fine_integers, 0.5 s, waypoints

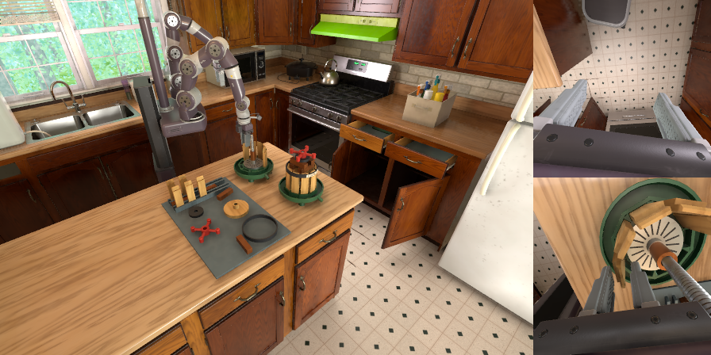R 300 -332 1071, 0 0 -100, 25 -97 0, 26. L 320 187 1272, 0 -1 -100, 1 100 -1, 94. Base. Camera -99 -1649 1777, 30 77 -57, 92 -38 -3
29988,-33203,107093,-31128,-3935,28,2583,31987,18679,127187,186,31377,-102,9400,0,0,0

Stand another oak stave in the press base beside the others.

27849,-34581,109398,-31131,-3937,29,2583,31994,18678,127183,186,31372,-118,9400,-3,3,1
